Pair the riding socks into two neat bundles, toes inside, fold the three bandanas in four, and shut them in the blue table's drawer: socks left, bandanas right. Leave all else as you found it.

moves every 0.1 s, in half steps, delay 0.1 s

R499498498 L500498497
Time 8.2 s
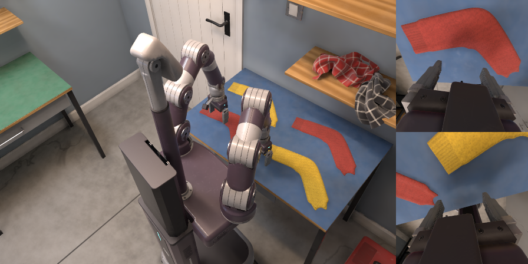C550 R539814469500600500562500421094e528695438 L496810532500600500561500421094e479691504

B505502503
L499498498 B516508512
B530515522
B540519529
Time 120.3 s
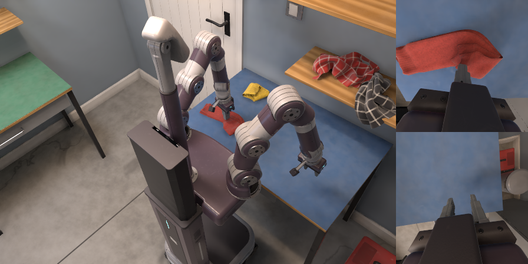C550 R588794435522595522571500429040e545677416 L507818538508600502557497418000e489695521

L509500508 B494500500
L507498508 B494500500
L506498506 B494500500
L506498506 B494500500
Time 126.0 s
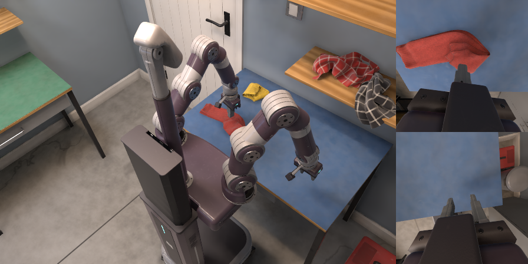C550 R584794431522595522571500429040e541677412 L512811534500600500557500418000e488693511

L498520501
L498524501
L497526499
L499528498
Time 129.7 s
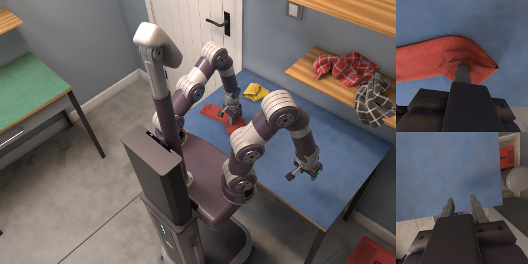C550 R584794431522595522571500429040e541677412 L515827535500600500558500418000e496705517

L512500505
L512500505
L512502505
L512502505
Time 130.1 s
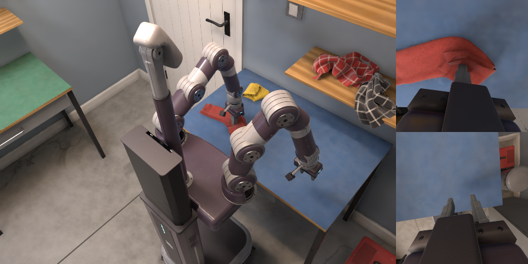C550 R584794431522595522571500429040e541677412 L517827536500600500558500418000e497706517

L513500502
L513500502
hold
hold
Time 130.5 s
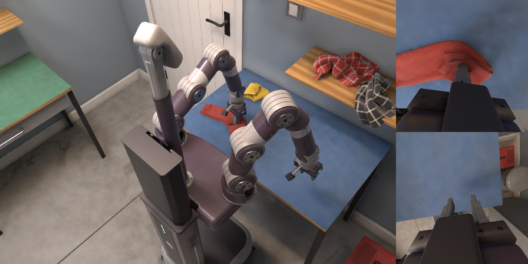C550 R584794431522595522571500429040e541677412 L519827536500600500558500418000e498706517

hold
hold
L500490500
L500480500500502500514
L499476498501506502507
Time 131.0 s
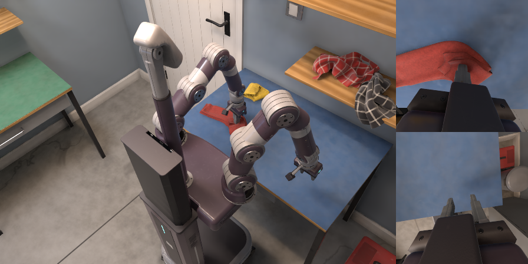C550 R584794431522595522571500429040e541677412 L519825536500600500557500418010e497705516

L499476498503510501507
L497480495503518501500
L494486490503526501512
L494490482504528500500
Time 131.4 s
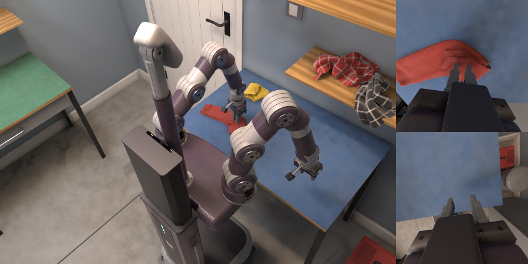C550 R584794431522595522571500429040e541677412 L519821535499600502546502411028e496701514

L493494476505530501512
L492494470504530502500
L492494466504528502509
L491496464503526501500
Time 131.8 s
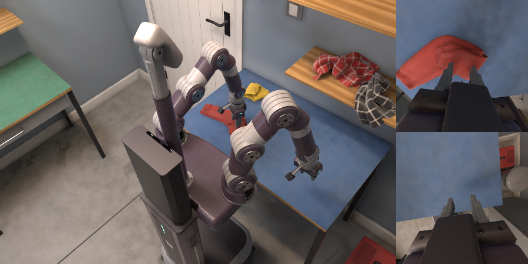C550 R584794431522595522571500429040e541677412 L518820529499600506525506403049e497699509

L490498467503524501504
L491498473503518501500
L495498480503512501500
L496500489500506500500
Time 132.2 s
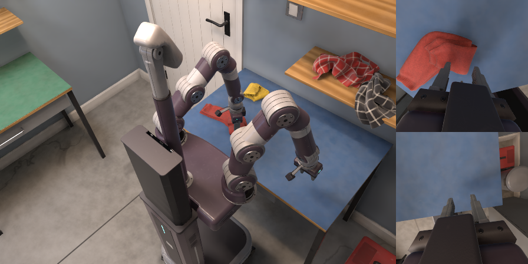C550 R584794431522595522571500429040e541677412 L517820523499600508511508401053e498697505

hold
hold
hold
L497502499
